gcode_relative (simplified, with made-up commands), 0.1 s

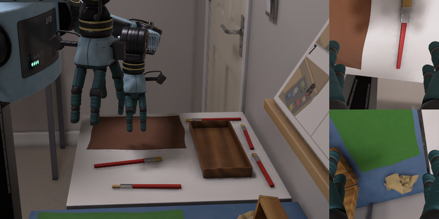R 414 -328 323, 0 0 -100, 0 100 0, 112, tips 19 -66 131, 19 66 131, -19 66 131, -19 -66 131. L 330 90 116, -4 -5 -100, 51 -86 3, 112, tips 19 66 131, 19 -66 131, -19 -66 131, -19 66 131. Base. Camera 778 -1172 678, -25 89 -37, 96 27 1

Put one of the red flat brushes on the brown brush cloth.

T2 G91 G1 X-0.5 Y-0.9 Z-1.3 A0.4 B-0.2 C-0.1 S111.7
